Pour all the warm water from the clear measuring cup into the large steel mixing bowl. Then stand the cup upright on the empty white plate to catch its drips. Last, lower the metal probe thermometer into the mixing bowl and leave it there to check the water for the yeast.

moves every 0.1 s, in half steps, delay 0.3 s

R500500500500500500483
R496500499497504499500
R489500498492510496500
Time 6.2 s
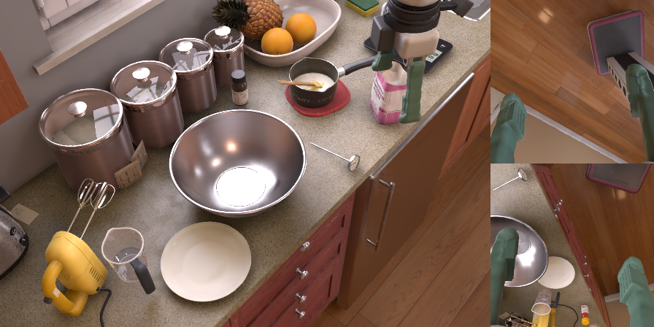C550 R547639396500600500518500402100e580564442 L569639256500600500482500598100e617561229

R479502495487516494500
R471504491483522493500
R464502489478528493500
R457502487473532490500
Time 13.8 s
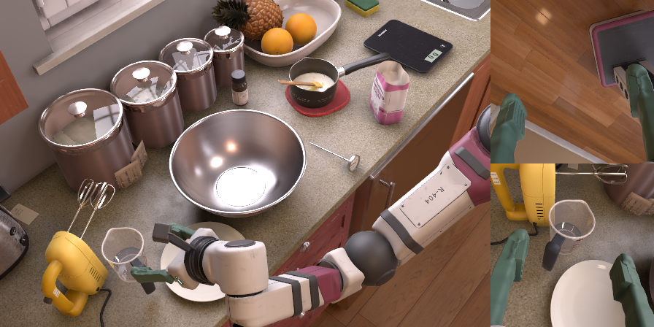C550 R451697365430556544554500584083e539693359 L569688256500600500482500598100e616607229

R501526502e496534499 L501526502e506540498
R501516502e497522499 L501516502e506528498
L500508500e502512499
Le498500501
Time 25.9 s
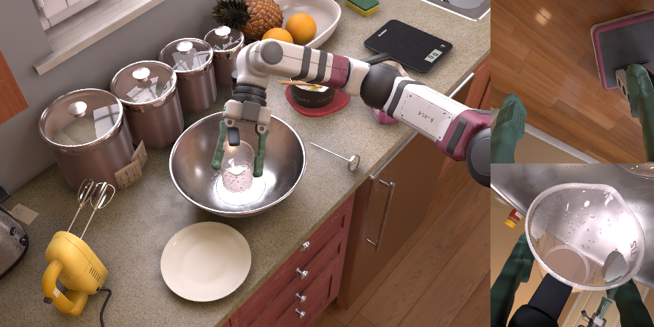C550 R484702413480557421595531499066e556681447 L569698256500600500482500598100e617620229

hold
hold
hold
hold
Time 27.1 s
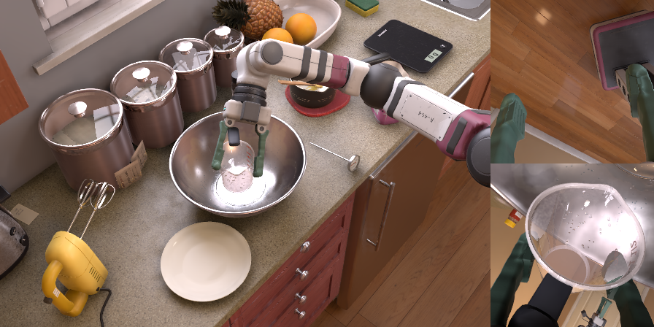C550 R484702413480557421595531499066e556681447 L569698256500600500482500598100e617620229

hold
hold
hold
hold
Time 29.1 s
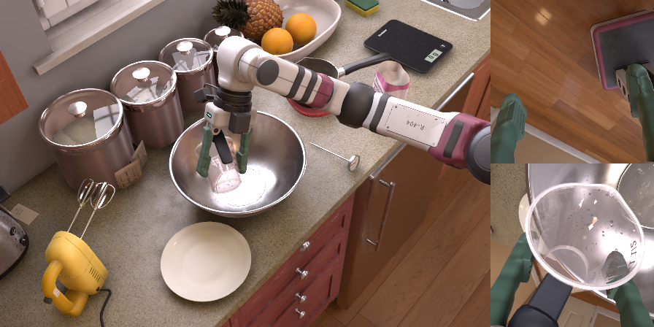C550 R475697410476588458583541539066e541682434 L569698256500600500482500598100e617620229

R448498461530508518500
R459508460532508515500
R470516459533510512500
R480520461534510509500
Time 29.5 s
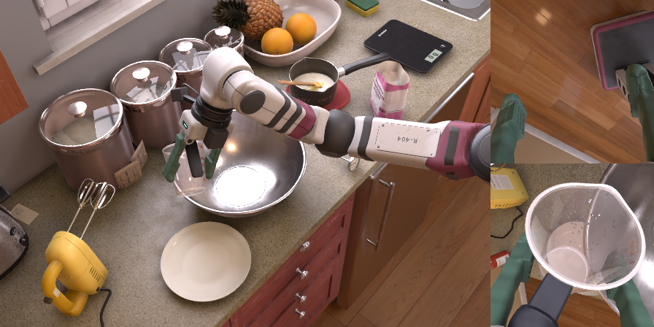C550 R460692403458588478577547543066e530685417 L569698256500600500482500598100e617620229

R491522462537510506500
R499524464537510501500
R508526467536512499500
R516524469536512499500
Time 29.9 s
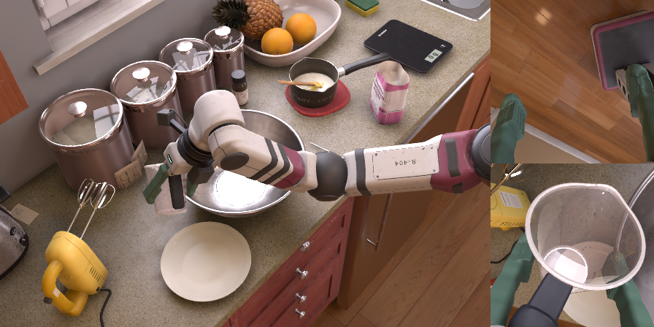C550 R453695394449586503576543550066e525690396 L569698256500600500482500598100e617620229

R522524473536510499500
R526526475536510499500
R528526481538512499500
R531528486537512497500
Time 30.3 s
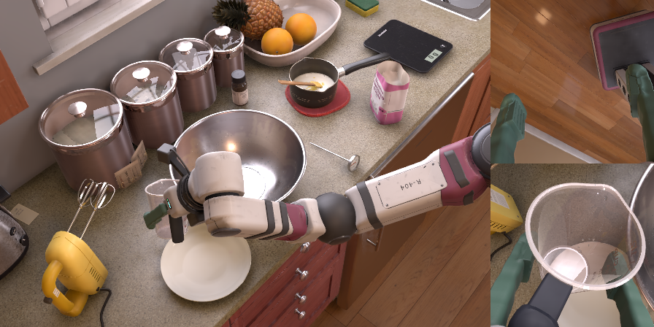C550 R455700386450581531580529553066e527695377 L569698256500600500482500598100e617620229

R531530491533510499500
R530532493530508498500
R526532498524506499500
R520536499520504499500
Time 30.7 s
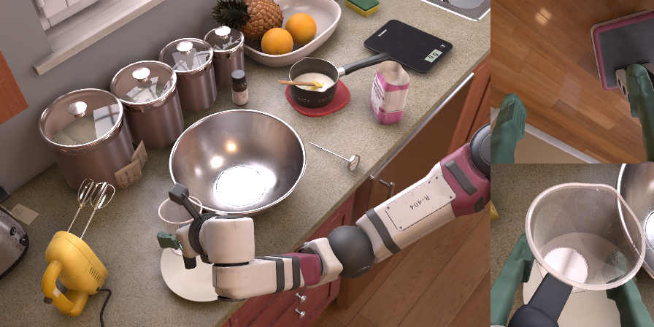C550 R461706381455570556584512552066e533701365 L569698256500600500482500598100e617620229

R513538500513504500500
R507534501
R504526503502500499500
R501522502
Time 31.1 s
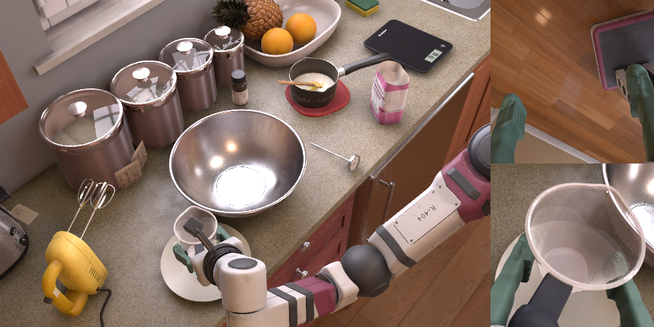C550 R466714380459558570587501550066e540708361 L569698256500600500482500598100e617620229

R500514500
R500508500
hold
hold
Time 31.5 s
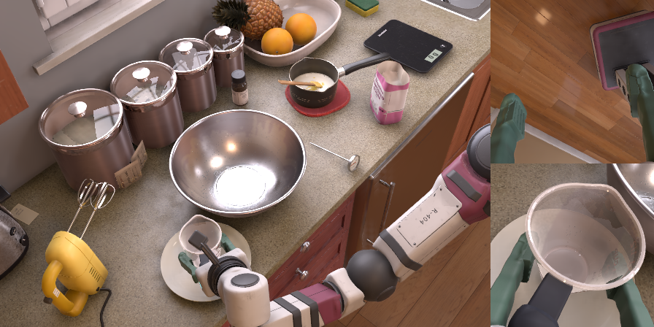C550 R467720381459556572587500549066e542710360 L569698256500600500482500598100e617620229

R500502500
hold
hold
hold
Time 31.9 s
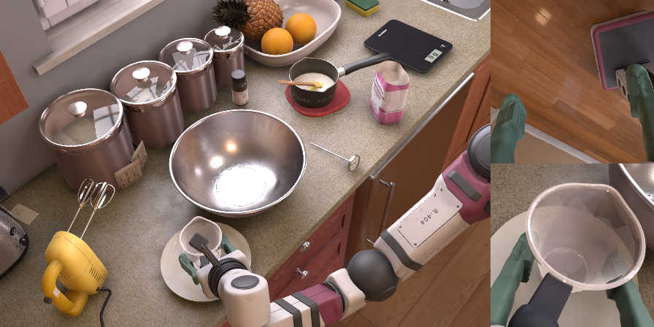C550 R467721381459556572587500549066e542711360 L569698256500600500482500598100e617620229

hold
hold
hold
hold
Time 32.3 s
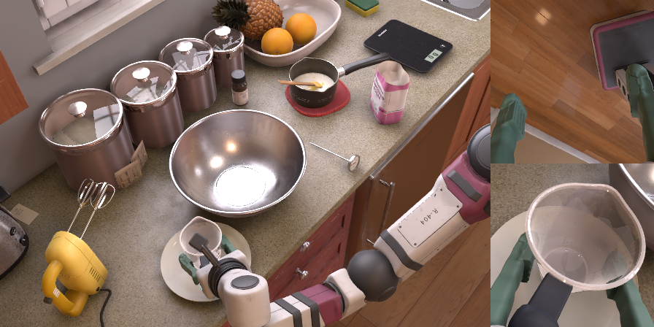C550 R467721381459556572587500549066e542710360 L569698256500600500482500598100e617620229

hold
hold
hold
hold
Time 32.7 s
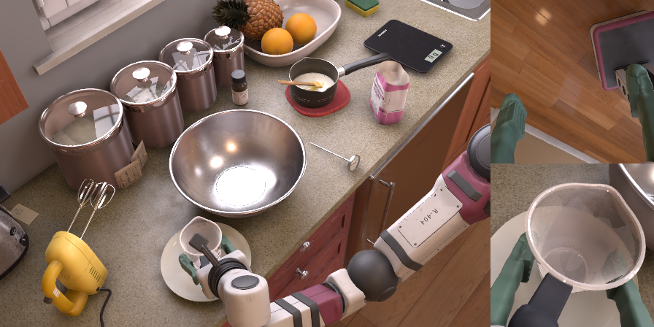C550 R467721381459556572587500549066e542710360 L569698256500600500482500598100e617620229

hold
hold
hold
hold
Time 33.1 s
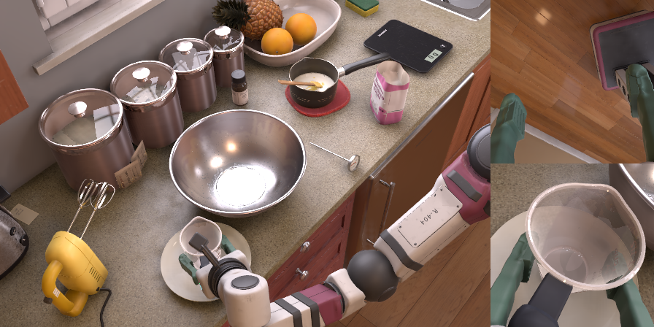C550 R467721381459556572587500549066e542710360 L569698256500600500482500598100e617620229

hold
hold
hold
hold
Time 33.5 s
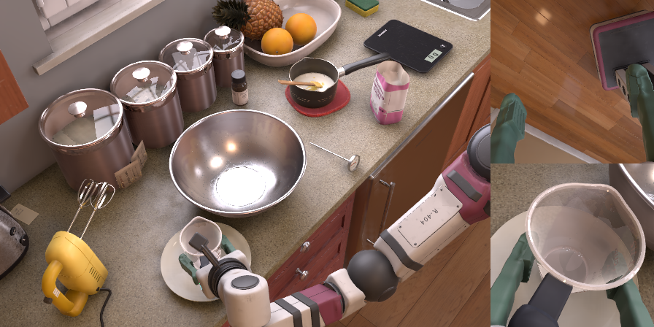C550 R467721381459556572587500549066e542710360 L569698256500600500482500598100e617620229

hold
hold
hold
hold
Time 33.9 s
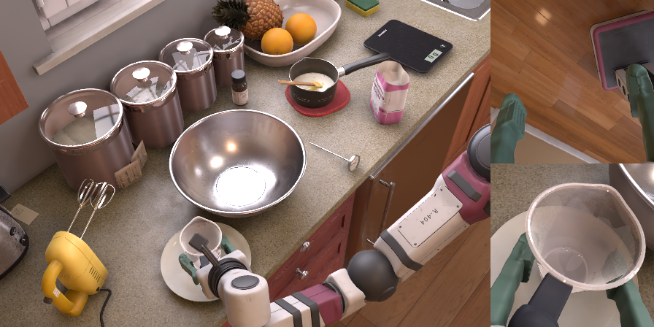C550 R467721381459556572587500549066e542710360 L569698256500600500482500598100e617620229

hold
hold
hold
hold
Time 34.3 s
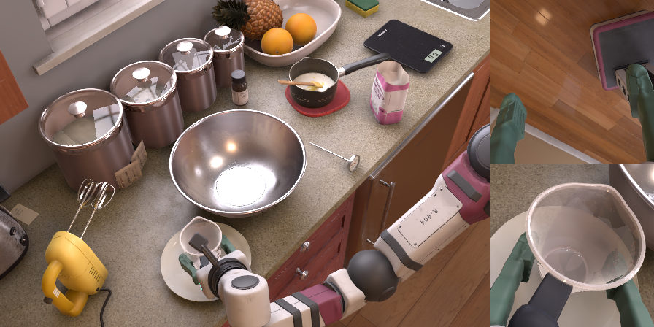C550 R467721381459556572587500549066e542710360 L569698256500600500482500598100e617620229

hold
hold
hold
hold
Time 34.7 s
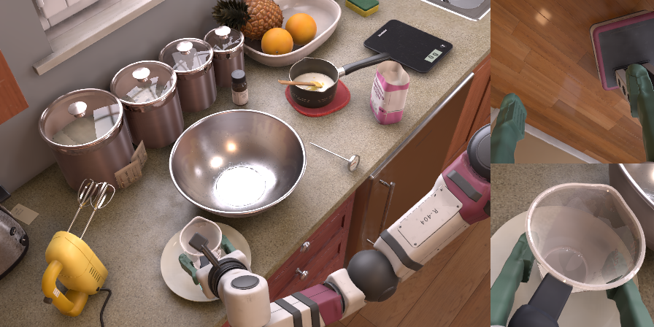C550 R467721381459556572587500549066e542710360 L569698256500600500482500598100e617620229

hold
hold
hold
hold
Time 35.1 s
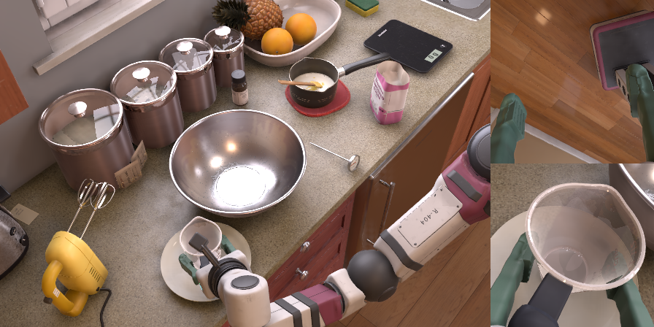C550 R467721381459556572587500549066e542710360 L569698256500600500482500598100e617620229

hold
hold
hold
hold
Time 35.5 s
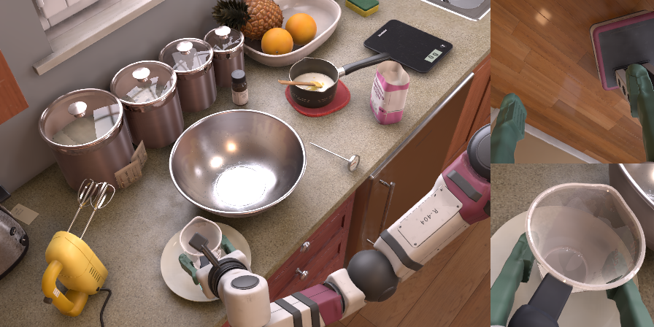C550 R467721381459556572587500549066e542710360 L569698256500600500482500598100e617620229

hold
hold
hold
hold
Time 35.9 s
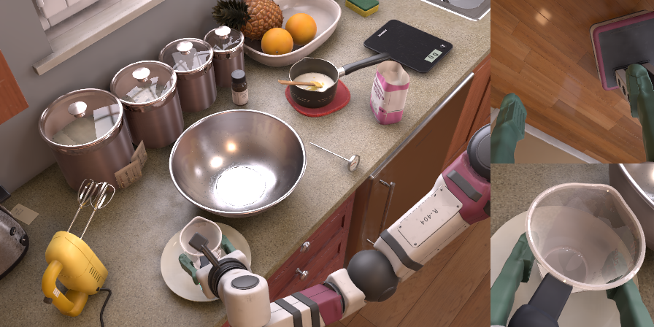C550 R467721381459556572587500549066e542710360 L569698256500600500482500598100e617620229

hold
hold
hold
hold
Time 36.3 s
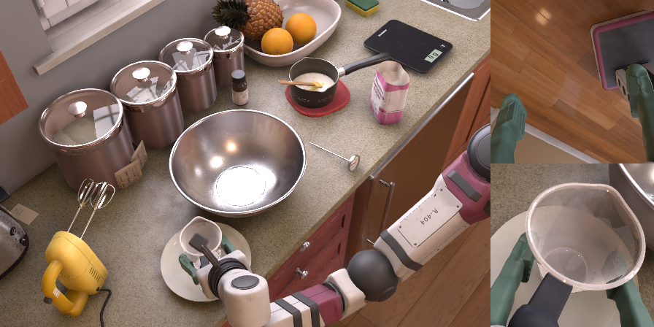C550 R467721380459556572587500549066e542710360 L569698256500600500482500598100e617620229

hold
hold
hold
hold
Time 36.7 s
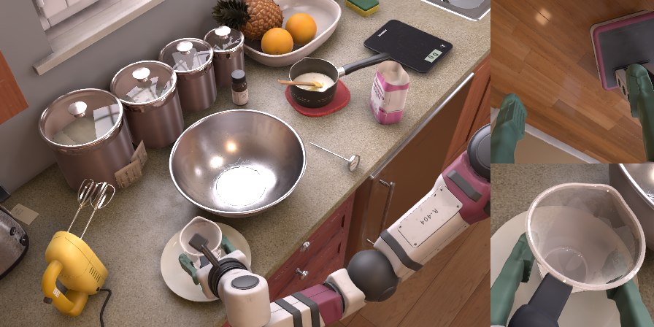C550 R467721380459556572587500549066e542710360 L569698256500600500482500598100e617620229

hold
hold
hold
hold
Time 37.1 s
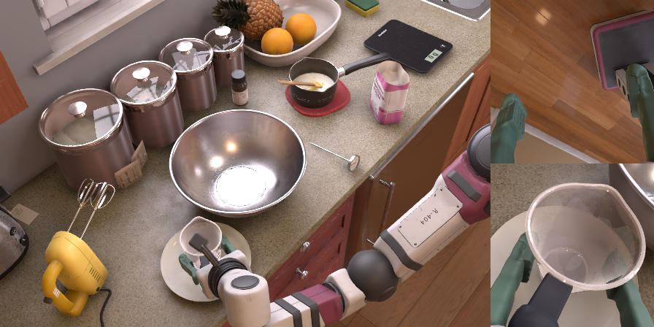C550 R467721380459556572587500549066e542710360 L569698256500600500482500598100e617620229

hold
hold
hold
hold
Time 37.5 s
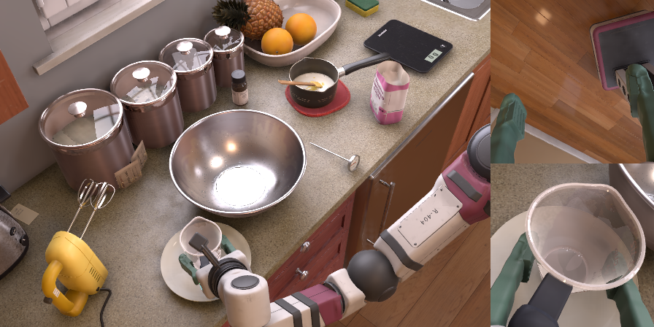C550 R467721380459556572587500549066e542710360 L569698256500600500482500598100e617620229

hold
hold
hold
hold
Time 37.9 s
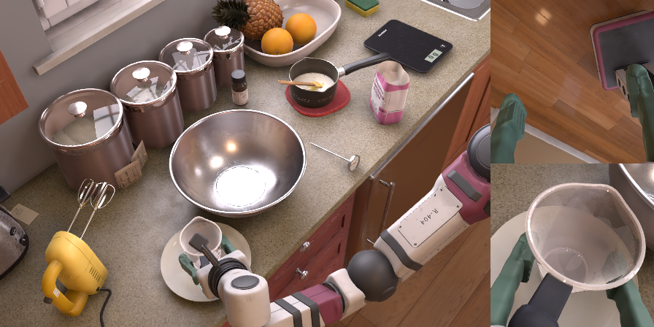C550 R467721380459556572587500549066e542710360 L569698256500600500482500598100e617620229

hold
hold
hold
hold
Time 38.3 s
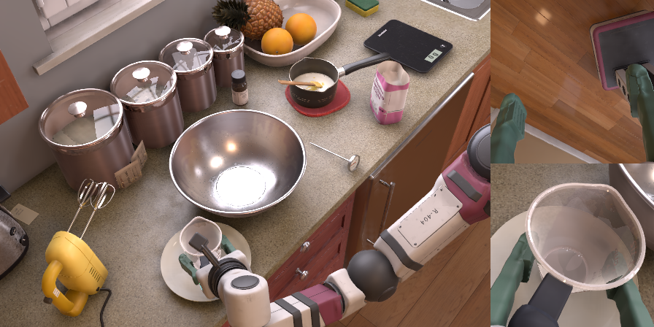C550 R467721380459556572587500549066e542710360 L569698256500600500482500598100e617620229

hold
hold
hold
hold
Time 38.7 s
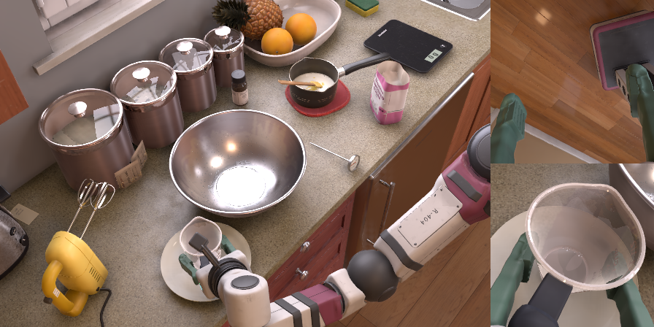C550 R467721380459556572587500549066e542710360 L569698256500600500482500598100e617620229

hold
hold
hold
hold
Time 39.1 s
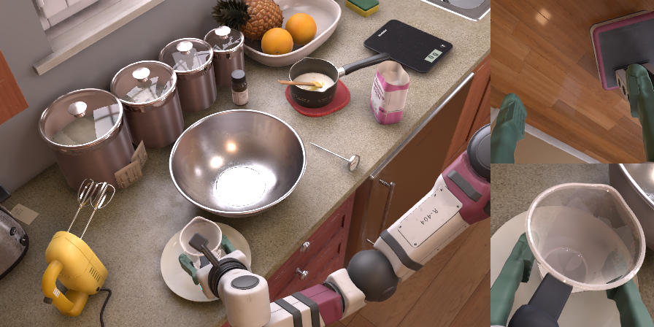C550 R467721380459556572587500549066e542710360 L569698256500600500482500598100e617620229

hold
hold
hold
hold
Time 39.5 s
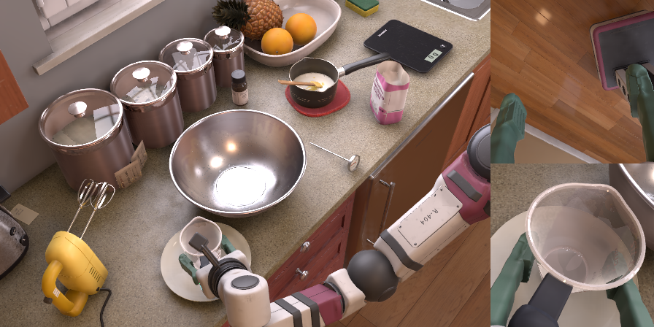C550 R467721380459556572587500549066e542710360 L569698256500600500482500598100e617620229

hold
hold
hold
hold
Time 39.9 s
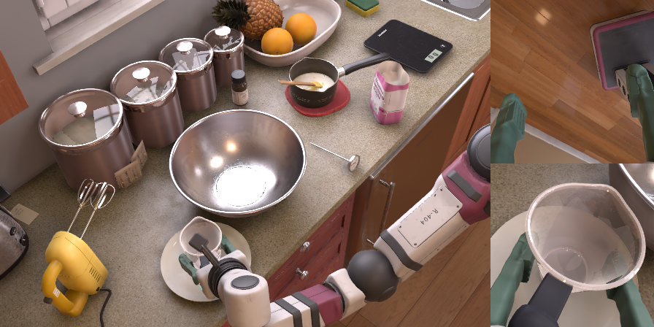C550 R467721380459556572587500549066e542710360 L569698256500600500482500598100e617620229

hold
hold
hold
hold
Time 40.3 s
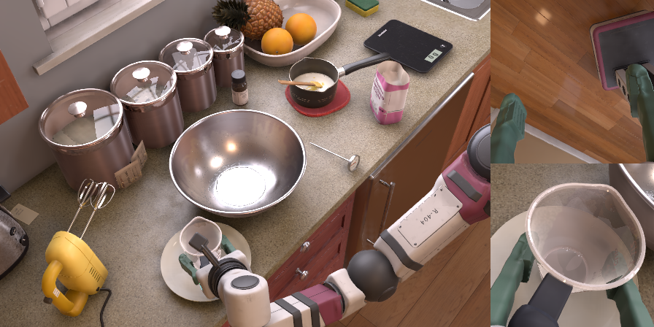C550 R467721380459556572587500549066e542710360 L569698256500600500482500598100e617620229

hold
hold
hold
hold
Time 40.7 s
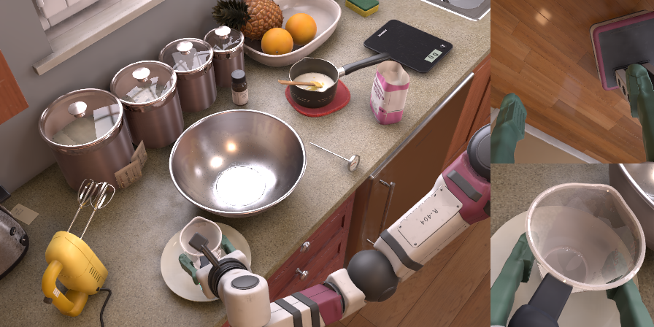C550 R467721380459556572587500549066e542710360 L569698256500600500482500598100e617620229

hold
hold
hold
hold
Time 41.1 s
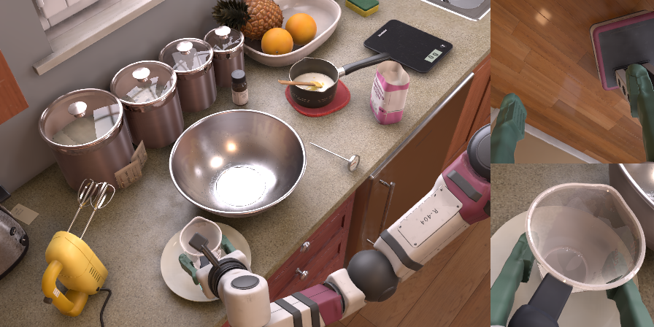C550 R467721380459556572587500549066e542710360 L569698256500600500482500598100e617620229

hold
hold
hold
hold
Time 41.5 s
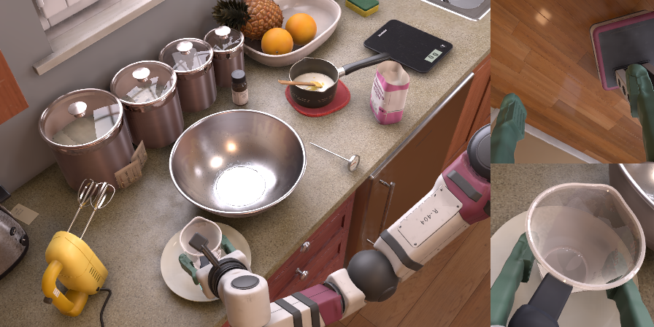C550 R467721380459556572587500549066e542710360 L569698256500600500482500598100e617620229

hold
hold
R500502500500502500522
hold
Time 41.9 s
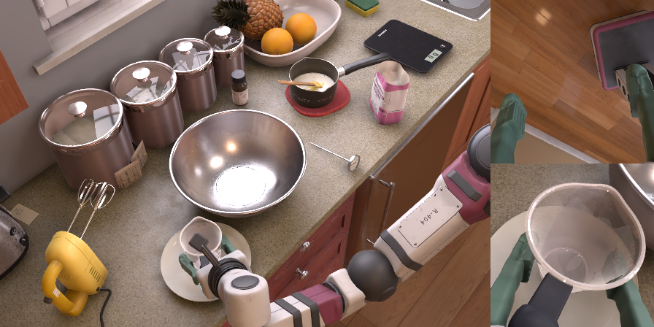C550 R467721380459556572587500549066e542710360 L569698256500600500482500598100e617620229

R500502500498500501500
hold
hold
hold
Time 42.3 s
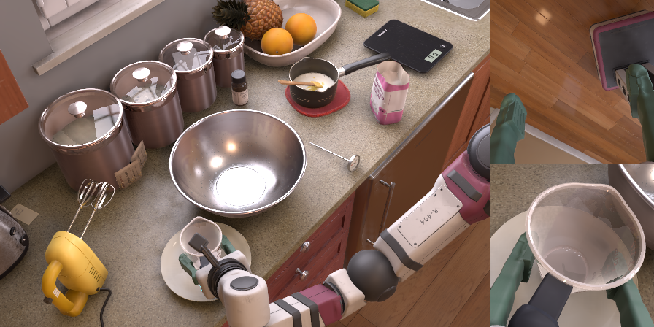C550 R467721380460555573587499549066e542710360 L569698256500600500482500598100e617620229

hold
hold
hold
hold
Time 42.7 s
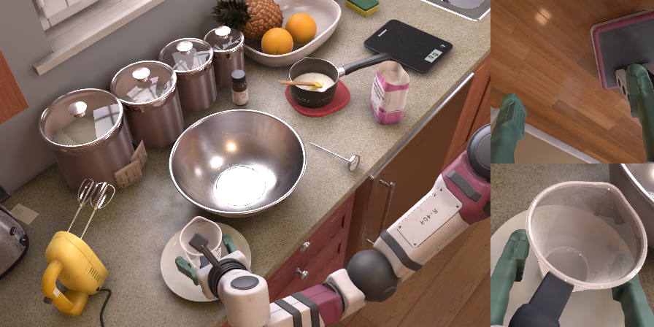C550 R467722380459556572587500549086e542711360 L569698256500600500482500598100e617620229

R500498500
R503492494
R509484486
R513474477
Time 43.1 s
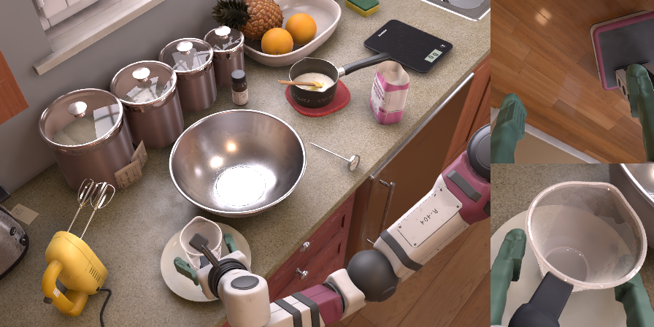C550 R467721380459556572587500549088e542711360 L569698256500600500482500598100e617620229

R517466471
R519456467
R518448466
R511444474497498499500
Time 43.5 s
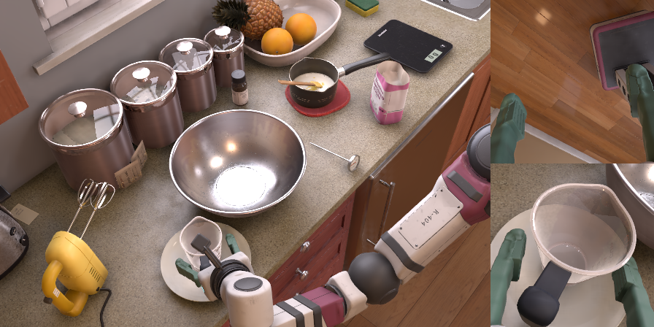C550 R469718378459556572587500549088e543710358 L569698256500600500482500598100e617620229

R502444486495496498500
R487448505490494498500
R474454523486490498500
R460462544478486498500
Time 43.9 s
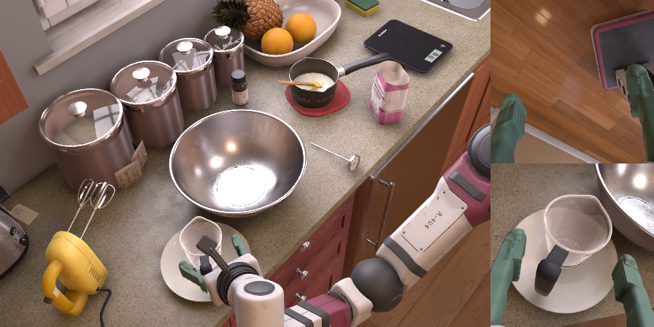C550 R473707371459556571587500550088e542705353 L569698256500600500482500598100e617620229

R451470557473484496500
R450476564473482496500
R454482567471482497467
R460488566469480496500
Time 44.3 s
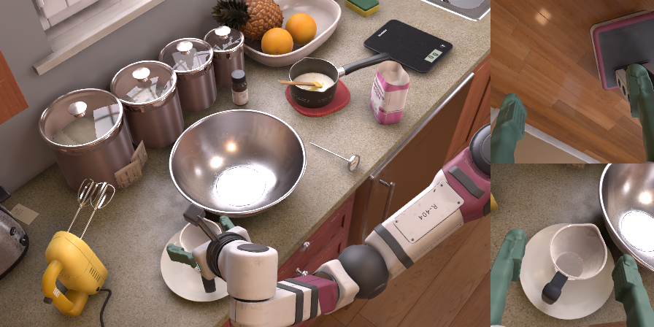C550 R467697375455565561583505556088e535699358 L569698256500600500482500598100e617620229

R468490564468480494500
R480492565469482493500
R493494565469482493500
R505498563469480492500
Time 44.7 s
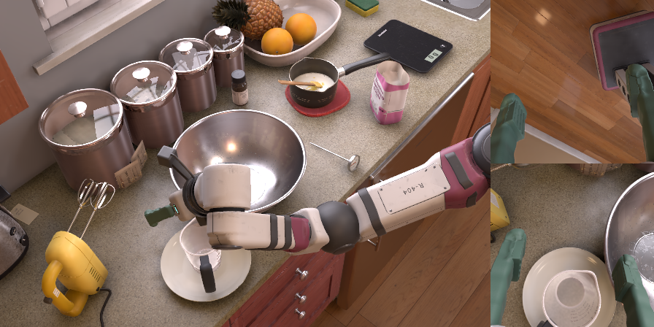C550 R457693389451578539575516564088e526692377 L569698256500600500482500598100e617620229

R520498560469480492500
R538500559469482489500
R552502556472482485500
R568502553474482484500
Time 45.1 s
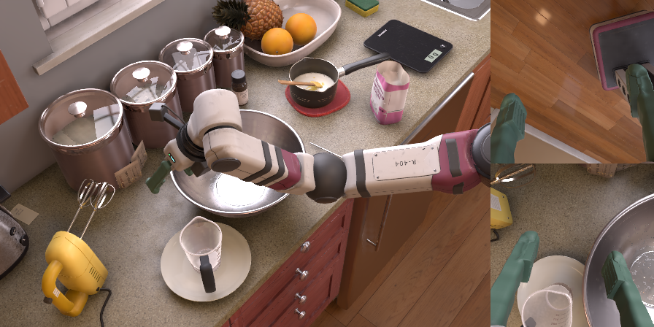C550 R454692404452587512567527570061e524687399 L569698256500600500482500598100e617620229

R580502551476484481500
R592502547479484477500
R598502541480484474500
R601500538483486473500
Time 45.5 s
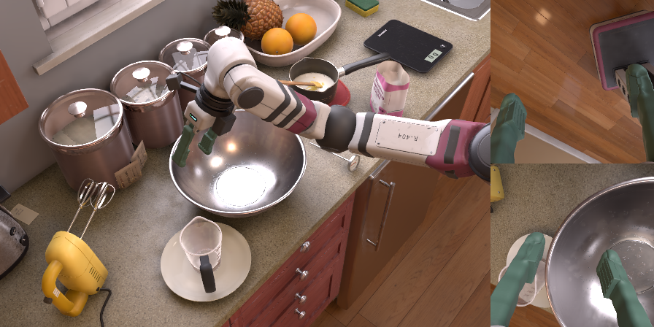C550 R465692417461591487560536571055e533683425 L569698256500600500482500598100e617620229

R603502534487488471500
R604506531488488468500
R606508530488488468500
R606512530490490467500
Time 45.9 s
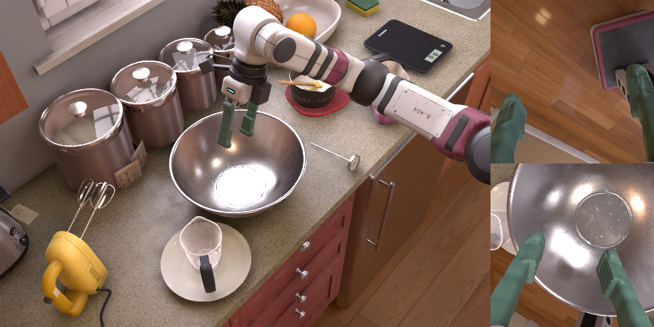C550 R486692427480594472559535573055e550674445 L569698256500600500482500598100e617620229

R602520528491492466500
R599530525493494465500
R593540524495494464500
R585552521495496469500
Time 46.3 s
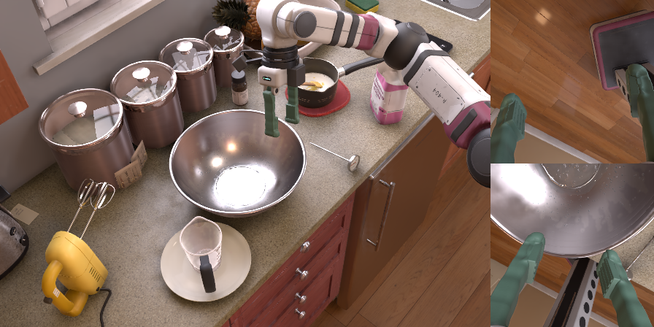C550 R510693433504593463560527575055e567661454 L569698256500600500482500598100e617620229

R573562518497500472500
R559560514498502479500
R543554509498504483500
R531544507501504488500
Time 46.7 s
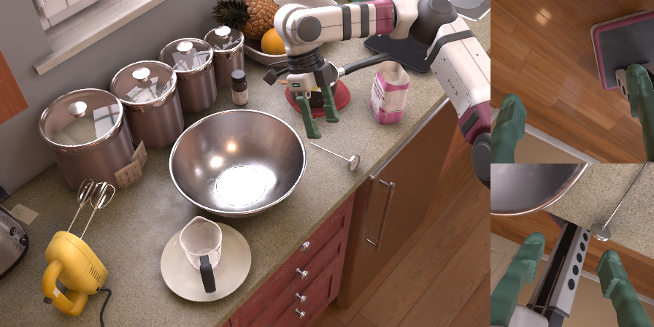C550 R530702438528587460562515577055e576649455 L569698256500600500482500598100e617620229

R520534503502502495500
R509516500
R500504500
R498500501
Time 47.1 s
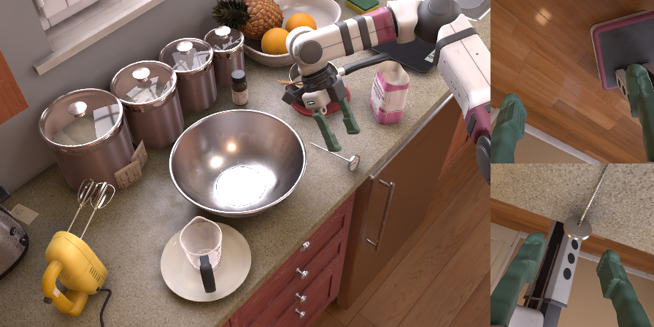C550 R540714441538582458566508575055e578651456 L569698256500600500482500598100e617620229

hold
hold
hold
hold
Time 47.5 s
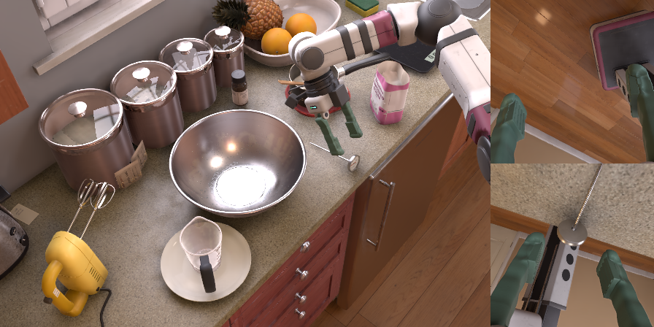C550 R542716441539582458566507575055e579652456 L569698256500600500482500598100e617620229

hold
hold
hold
hold
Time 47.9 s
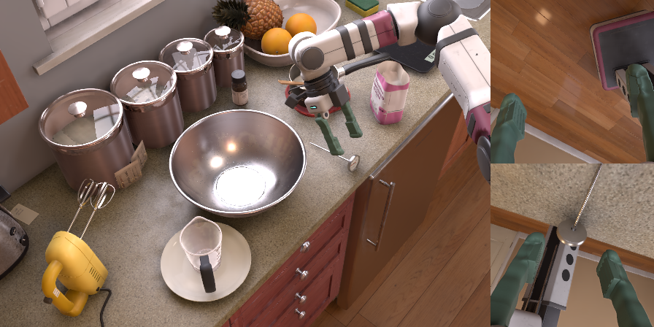C550 R541716441539582458566507575055e579651456 L569698256500600500482500598100e617620229

hold
hold
hold
hold
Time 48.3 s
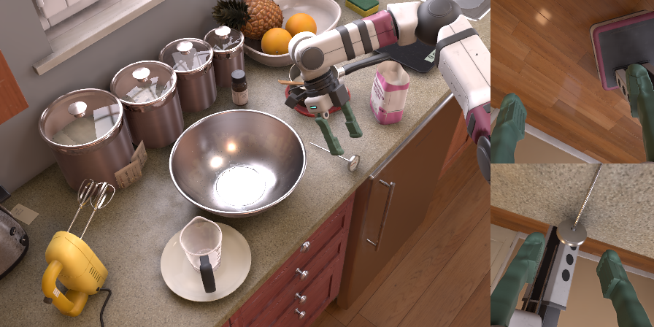C550 R541716441539582458566507575055e579651456 L569698256500600500482500598100e617620229

hold
hold
hold
hold
